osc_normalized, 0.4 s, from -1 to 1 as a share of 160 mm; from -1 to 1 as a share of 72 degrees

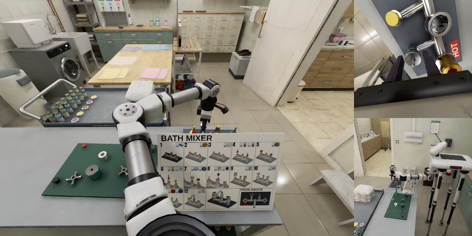R 785 -147 941, 0 0 -100, -97 24 0, 42. Base. Camera 254 0 1461, 75 0 -66, 0 -100 0

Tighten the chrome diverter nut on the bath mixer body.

[0.001, 0.001, 0.002, 0.002, 0.002, 0.697, 0.23, 0.000, 0.000, 0.000]
